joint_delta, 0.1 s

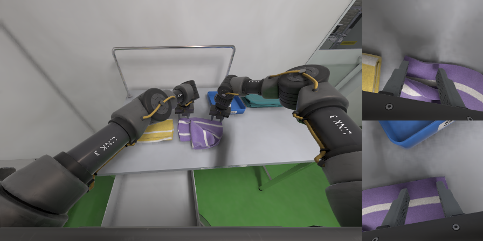R joints 95 18 -122 71 -58 2 -21, 666 -229 835, 22 -5 -98, -23 -97 0, 46. L joints 88 -23 -143 26 -53 32 -19, 690 -18 835, 22 1 -98, 7 -100 0, 47. Torso joints 708. Base. Head 0 47. Camera 130 -1 1403, 68 0 -73, 0 -100 0

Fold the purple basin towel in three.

R487496498489506500501500 L496500462517538515538500 T499 B500500500 E499500
